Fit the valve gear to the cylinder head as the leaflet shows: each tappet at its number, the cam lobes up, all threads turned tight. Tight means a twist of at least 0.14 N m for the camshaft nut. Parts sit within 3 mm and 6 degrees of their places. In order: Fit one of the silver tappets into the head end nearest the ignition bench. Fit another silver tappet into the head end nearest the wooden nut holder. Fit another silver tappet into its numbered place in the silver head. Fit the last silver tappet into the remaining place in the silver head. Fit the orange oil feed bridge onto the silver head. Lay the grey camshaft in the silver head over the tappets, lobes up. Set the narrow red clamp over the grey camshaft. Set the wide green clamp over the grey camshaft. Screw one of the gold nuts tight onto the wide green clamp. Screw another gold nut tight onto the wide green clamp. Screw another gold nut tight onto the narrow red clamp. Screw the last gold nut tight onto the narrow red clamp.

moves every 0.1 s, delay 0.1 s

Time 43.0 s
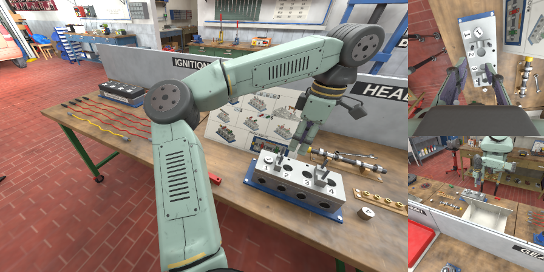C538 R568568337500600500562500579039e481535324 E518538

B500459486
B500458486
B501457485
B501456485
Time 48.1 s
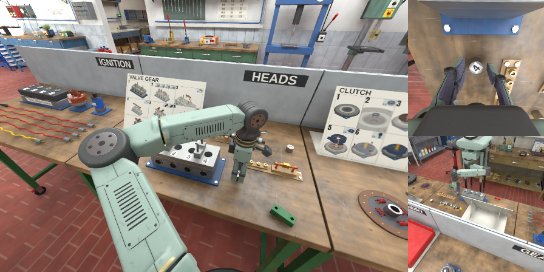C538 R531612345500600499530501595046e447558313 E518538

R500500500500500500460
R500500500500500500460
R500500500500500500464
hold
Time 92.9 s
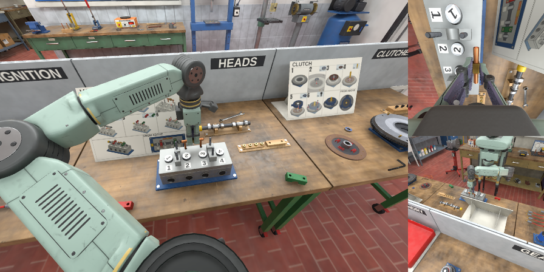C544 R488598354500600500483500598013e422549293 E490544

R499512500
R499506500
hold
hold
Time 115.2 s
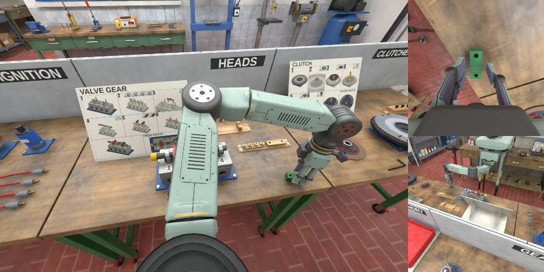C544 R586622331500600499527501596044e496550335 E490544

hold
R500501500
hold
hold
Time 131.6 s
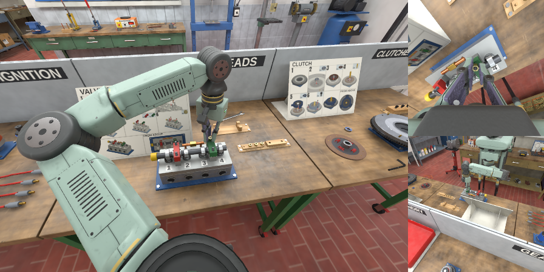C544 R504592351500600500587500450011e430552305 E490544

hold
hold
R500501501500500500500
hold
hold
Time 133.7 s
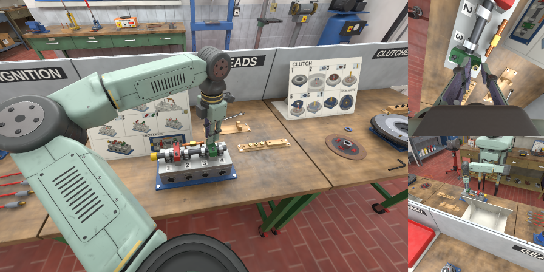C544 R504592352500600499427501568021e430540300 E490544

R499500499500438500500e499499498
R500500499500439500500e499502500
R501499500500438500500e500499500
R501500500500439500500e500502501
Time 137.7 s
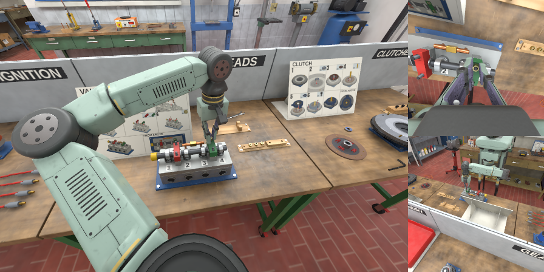C544 R504592351499600500597501522012e430549304 E490544

R501500499500560500500e500498499
R501500499499562500500e500502501
R501500499499558500500
R501500499500537500500
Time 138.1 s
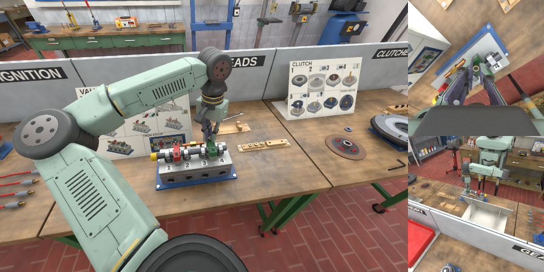C544 R504592351499600500579501439012e429550304 E490544

hold
hold
hold
R501500500500475500510
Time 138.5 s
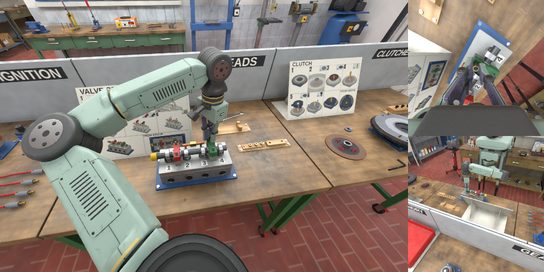C544 R504592351500600501564501423012e429553305 E490544

R501500500500450500509e501479492
R501500500500439500500
R500499500500437500500
R499500501500438499500
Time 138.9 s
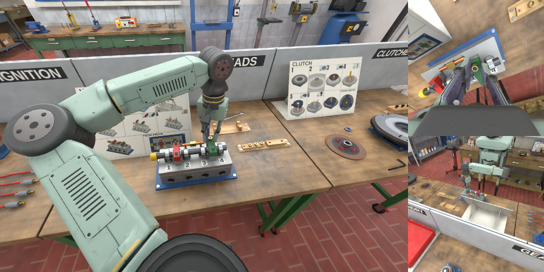C544 R505592351499600500600501492021e430544302 E490544

R500500501500438499500e501488495
R500500500500439500500e501494498
R500500500500439500500e500500500
R499500500500438500500e500497498
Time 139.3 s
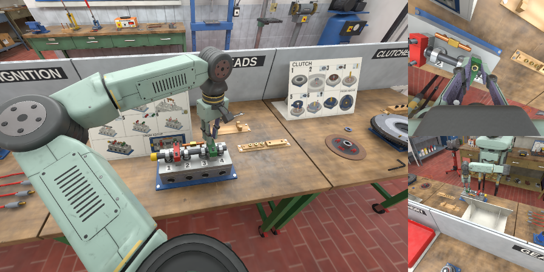C544 R505592352500600500576501565021e431540301 E490544

R499500500500438500500e499500499
R499500500500438500500e499502500
R499500500500438500500e499502500
R499500500500439500500e499502500
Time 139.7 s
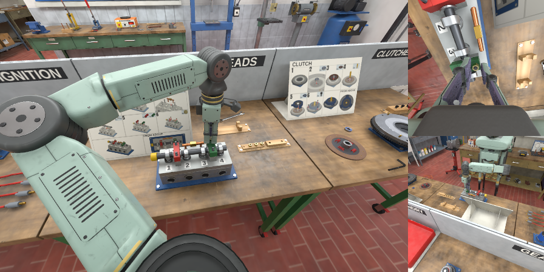C544 R504592352500600499487501599021e430541300 E490544

R500500500500437500500e500499499
R500500500500439500500e499502500
R500500500500438500500e500497498
R500500499500439500500e499500499
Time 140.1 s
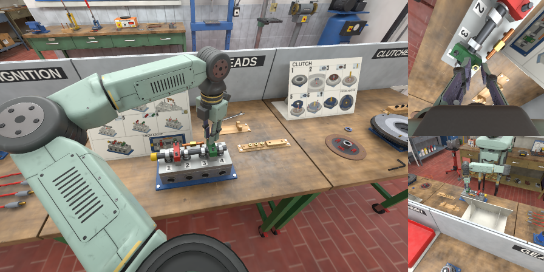C544 R504592352501600499420501560021e430541300 E490544

R500500499500439501500e500499499
R500500499500438500500e500501500
R500500500500439500500e499502500
R500500500500439500500e500498499
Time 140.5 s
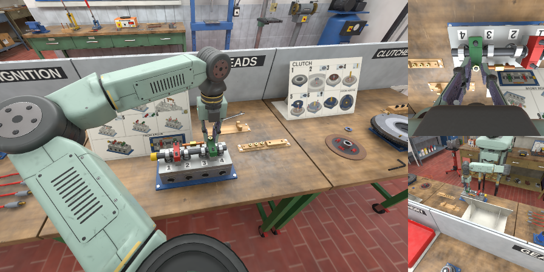C544 R504592351501600500407501464021e430541300 E490544

R500500500500438500500e500501501
R500500499500439500500e500500500
R501500499500439500500e500502501
R501500500500438500500
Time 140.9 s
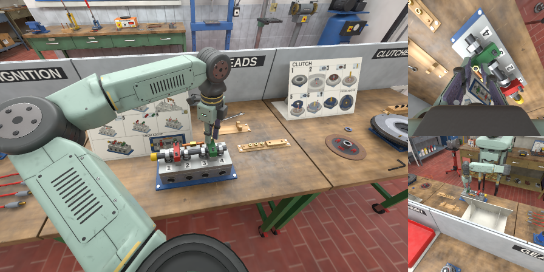C544 R504592351500600500460501409021e430541300 E490544

R501500500500443500500e504484494
R500499500500463500500
hold
hold
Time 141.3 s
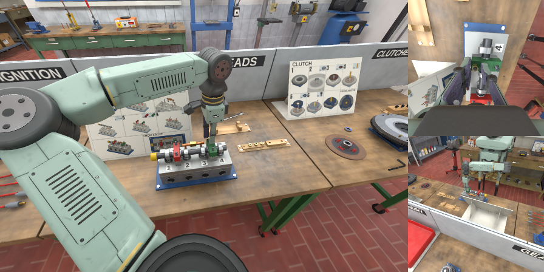C544 R504592351500600501524501403021e431536298 E490544

R500500500500500500500
R500500500
R500500500500501500479
R500500500500504500500
R500500500500511500500
R500500500500530500500
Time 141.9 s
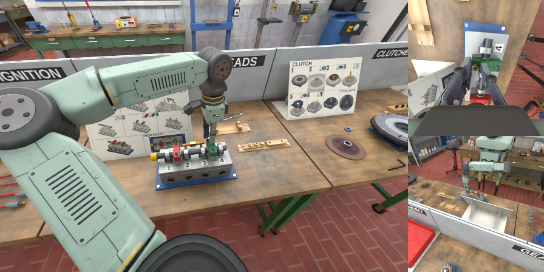C544 R504592351500600500522500403016e431536298 E490544

R500500500500549500500
R500500500500559500500e496526511
R500500501500560500500
R500500501500562500500
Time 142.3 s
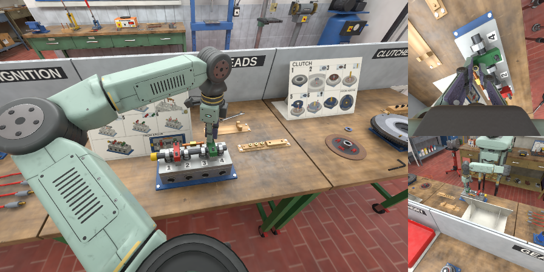C544 R504592351500600501463500407012e430543301 E490544

R500500501500561500500e499510504
R500500501500560500500
R501500501500561500500e500499500
R501500501500562500500e500501501
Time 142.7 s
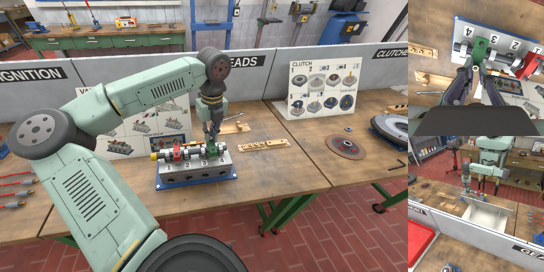C544 R504592351500600500405500470011e429550304 E490544

R501500501500562500500e501496499
R501500501499560500500e501502502
R501500501500560500500e501497500
R501500501500562500500e500501501
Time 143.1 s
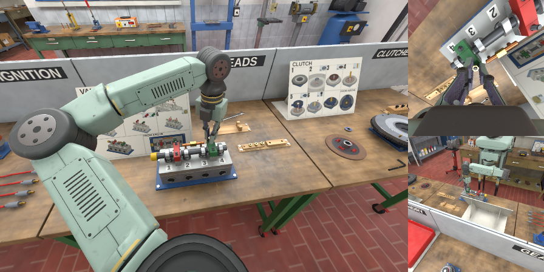C544 R504592351500600500416500555011e429549304 E490544

R502500501500562500500e501495499
R502500501500562500500
R502500500500561500500e501497500
R502500500499560500500e501499501
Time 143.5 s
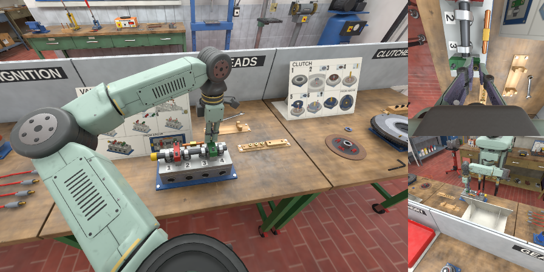C544 R504592352500600500501500600011e430549304 E490544

R502500500499561500500e500499500
R501500500499561500500e500502501
R501500500500561500500e500498499
R501500500500560500500e500500500
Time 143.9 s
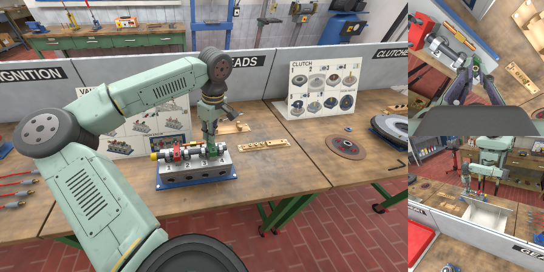C544 R504592352499600500578501563011e430549304 E490544

R501500499499562500500e500498499
R501500499499561500500e500500500
R501500499500562500500
R501500499500561500500e499514505
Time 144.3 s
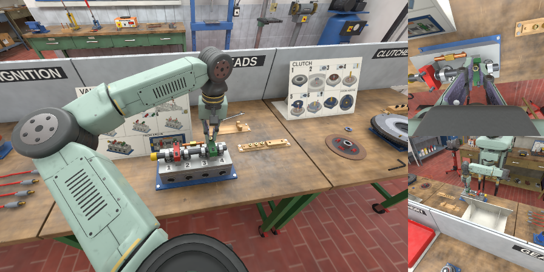C544 R504592351499600500598501479011e430551305 E490544

R501500500500557500500e500502501
R501500500500536500500
R501500500500515500500
Re500497499
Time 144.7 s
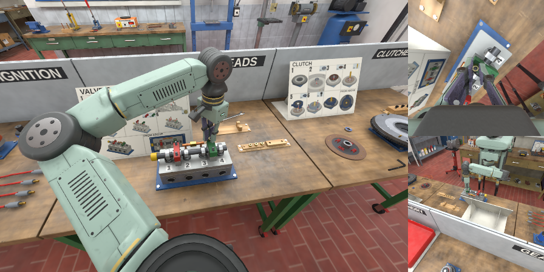C544 R504592351500600501565501424011e429552305 E490544

hold
hold
R501500500500474500510
R501500501500449500500
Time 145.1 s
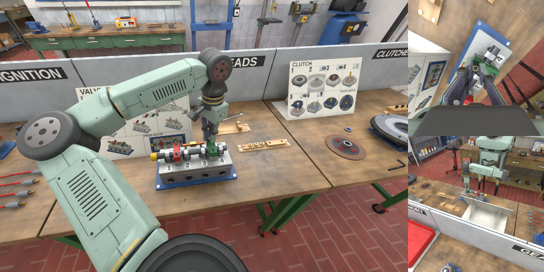C544 R504593351500600501564501423011e429551305 E490544

R501500501500438500500
R500500500500438500500e502475489
R499500500500438499500e502482491
R499500500500439499500e501492496
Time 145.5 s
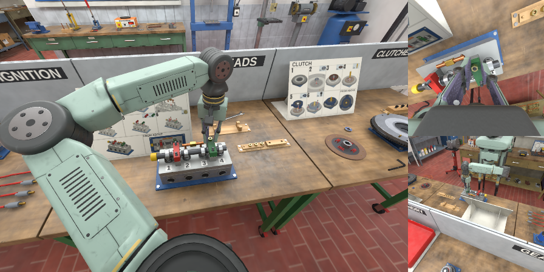C544 R505593351499600500600501492022e430543302 E490544

R500500501500439500500e500502501
R500500501500439500500e501498500
R500500500500438500500e500500500
R499500500500438500500e500497498
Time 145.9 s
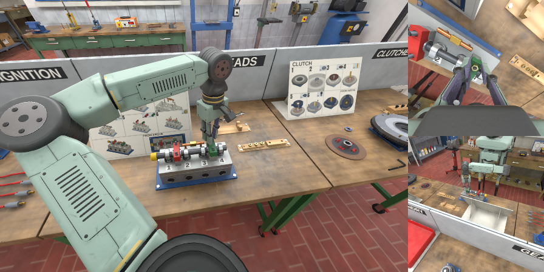C544 R505592352500600499560501580021e431540301 E490544

R499501500500438500500e499503500
R499500500500438500500e499502500
R499500500500439500500e499502500
R500500500500438500500e500497498
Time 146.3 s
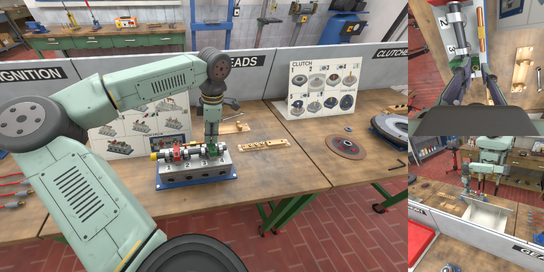C544 R504592352500600499485501599021e430541301 E490544

R500500500500438500500e500499499
R499500499500438500500e499502500
R499500499500439500500e500499499
R500500499500438500500e499502500
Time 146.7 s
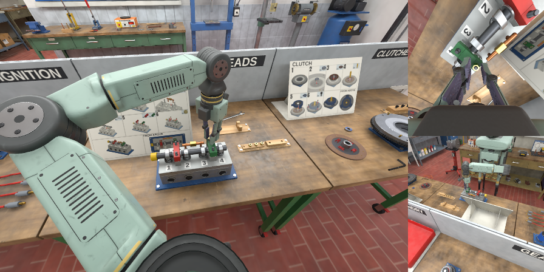C544 R504593351501600500409501541021e430541300 E490544

R500500499500437500500e501499500
R500500500500438500500e500502501
R500500500500438500500e500501501
R501500500500439500500e501500501
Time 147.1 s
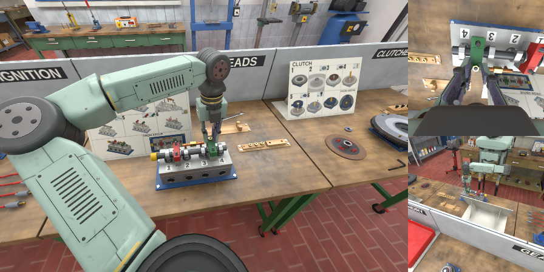C544 R504593351501600500407501464021e430541300 E490544

R501500499500438500500e501502502
R501500499500437500500e501498500
R501500500500438500500
R500500500500441500500
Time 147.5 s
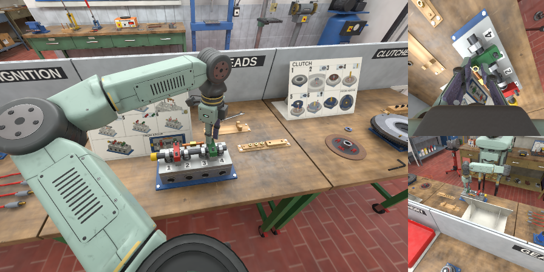C544 R504593351500600501469501405021e430541300 E490544

R500499500500463500500
R500499500500486500500
hold
hold
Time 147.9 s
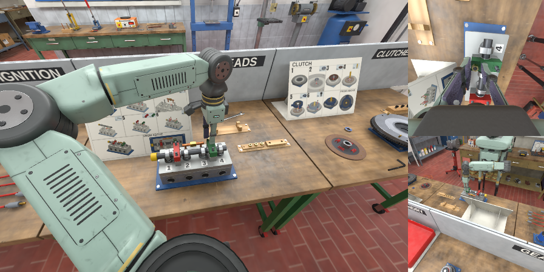C544 R504593351500600501524501403022e432534297 E490544

R500500500500504500478
R500500500500511500500
R500501500500530500500e496517507
R499501500500549500500
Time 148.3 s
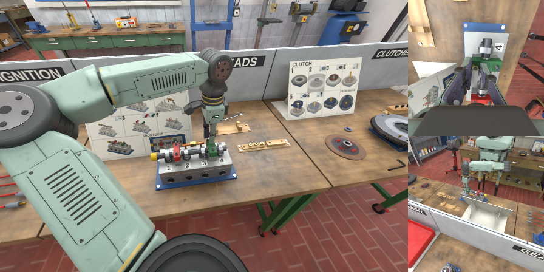C544 R504593351500600501513501401013e431537299 E490544

R500501500500559500500
R500501501500561500500
R500501501500562500500e498528512
R500501501500560500500e499521509
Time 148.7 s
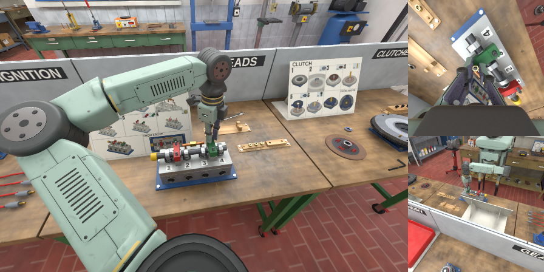C544 R504592351500600501443500418012e429544302 E490544

R501501501500561500500e499508503
R501501501500562500500e500502501
R501501501499562500500e500499500
R501501501499561500500e501502502
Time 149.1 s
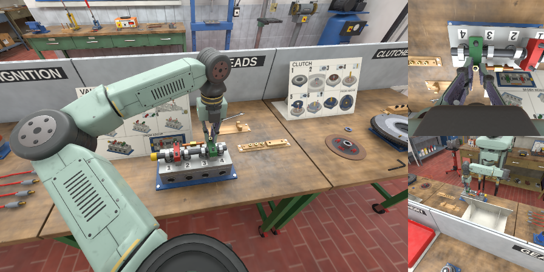C544 R504593351500600500400500492011e429550304 E490544

R501501501500562500500e501498500
R501501501500560499500e501500501
R502501501500561500500e501498500
R502501500500561500500e501500501
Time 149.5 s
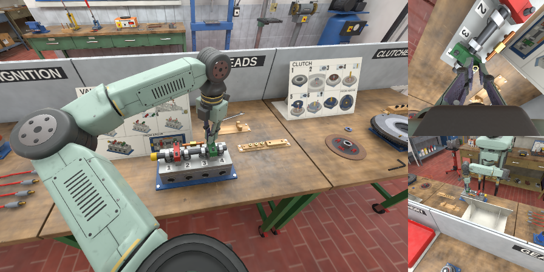C544 R504593352500600500431500572011e429549304 E490544

R502501500500561500500e501500501
R502501500499561500500e501501502
R502501500499562500500e501497500
R502501500499561500500
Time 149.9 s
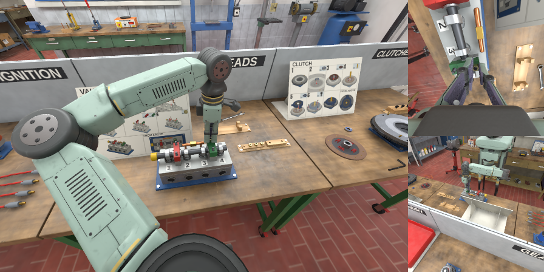C544 R504593352499600500512500599011e430549304 E490544

R501501500500561500500e500500500
R501501500500560499500e500503501
R501501499500561500500e500496498
R501501499499561500500e500502501
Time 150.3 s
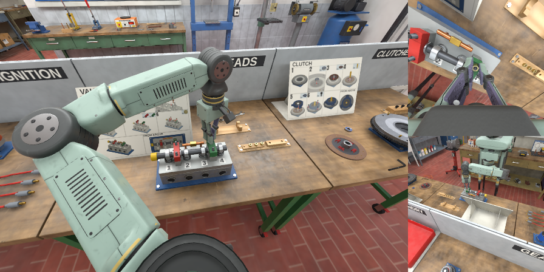C544 R504593352499600500584501553011e430550305 E490544

R501501499499561500500e500498499
R501501499500562500500e500503501
R501501500500561500500
R501501500500557500500
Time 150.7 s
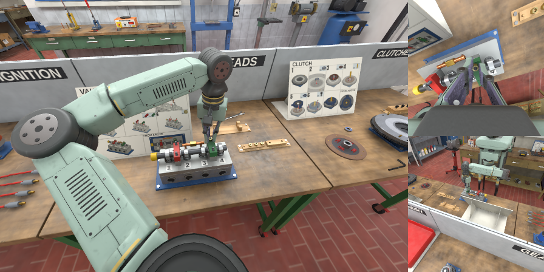C544 R504593351499600500595501468011e430549304 E490544

R501500500500537500500
R501500500500514500500
hold
hold
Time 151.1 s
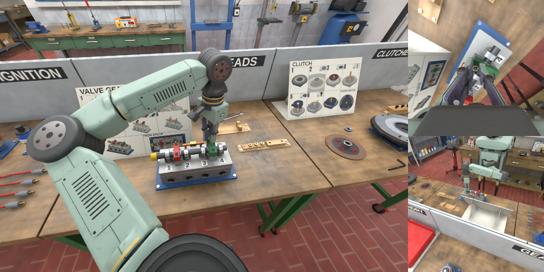C544 R504593351499600501565501424011e430555306 E490544

R501500500500475500510
R501500501500450500500
R501500501500438500500
R500500500500438500500e501476490
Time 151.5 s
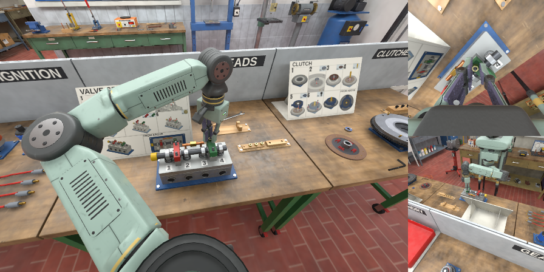C544 R505593351499600500587501450017e430552305 E490544

R499500500500438500500
R499500501500437500500
R500500501501439499500e501488494
R500500500501439500500e500493496
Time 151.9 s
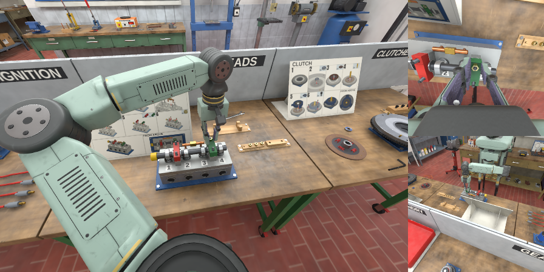C544 R505593351499600499593501537021e431542301 E490544

R500500500500438500500e499501500
R499500500500438500500e499502500
R499500500500439500500e498503500
R499500500500437500500e499498498
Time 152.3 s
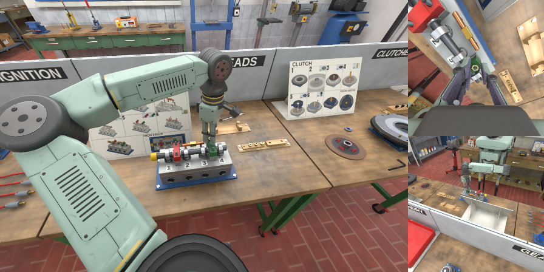C544 R504593352500600499530501595021e431541301 E490544

R500500500500438500500e499499499
R500500500500438500500e498502499
R500500500500438500500e499499498
R499500500500438500500e499501499
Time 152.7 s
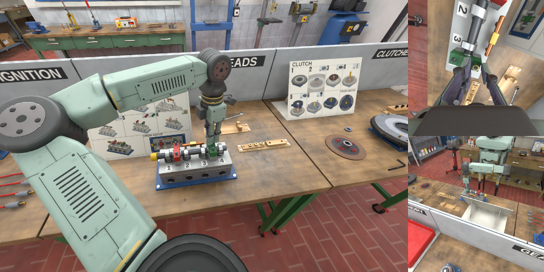C544 R504593352500600499444501583021e430541301 E490544

R499500499500438500500e499500499
R500500499500443500500e498505501
R500500499500463500500
R500500500500485500500
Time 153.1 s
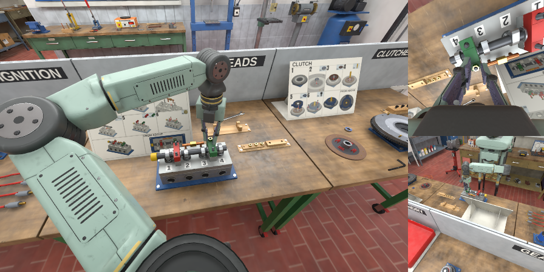C544 R504593351501600500400501502021e430542300 E490544

hold
hold
R500500500500505500479
R500500500500512500500
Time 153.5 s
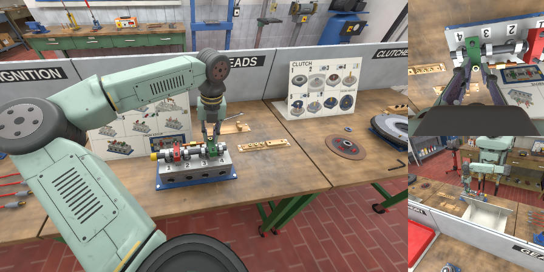C544 R504593351501600500400501496021e430541300 E490544

R501500500500530500500e499515507
R501500501500549500500
R501500501500559500500
R501500501500561500500e500509505
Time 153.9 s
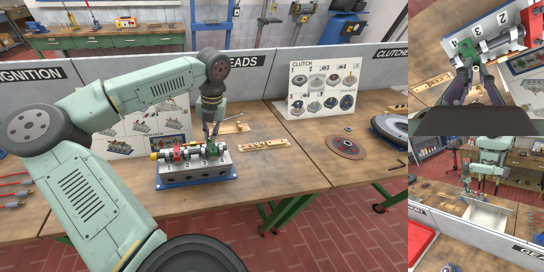C544 R504593351500600499412501547012e429549304 E490544

R501500501500561500500e500505503
R501500501500560500500e500497499
R501500500500561499500e501501501
R501500500500561499500e500500500
